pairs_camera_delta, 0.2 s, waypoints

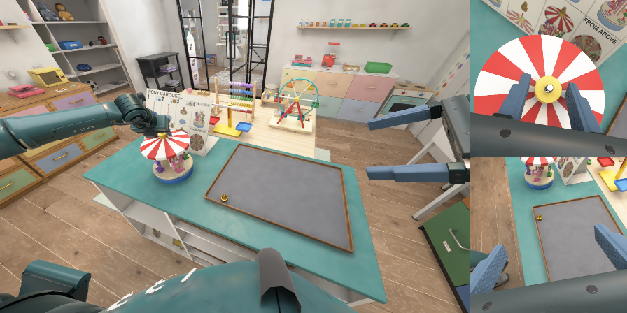R 239 -19 263, -65 12 75, 46 -72 52, 110. L -290 -93 626, -5 17 98, 100 -5 6, 45. Base. Camera 557, 0 -75 -66

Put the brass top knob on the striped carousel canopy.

R: position x=+0 y=+0 z=+0 | L: position x=+0 y=+1 z=+0 | base forward=+0 left=+0 turn_left=+0.0
